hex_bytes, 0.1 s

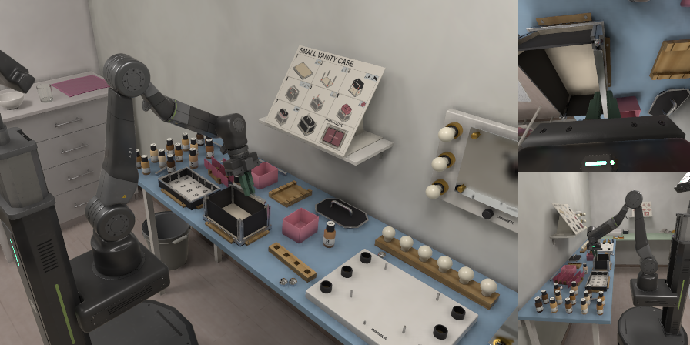R -30 802 1265, 26 93 -28, 74 0 68, 10. Base. Camera 908, 0 50 87, 100 0 0

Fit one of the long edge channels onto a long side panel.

7F88088207FD81C801FFF800800800
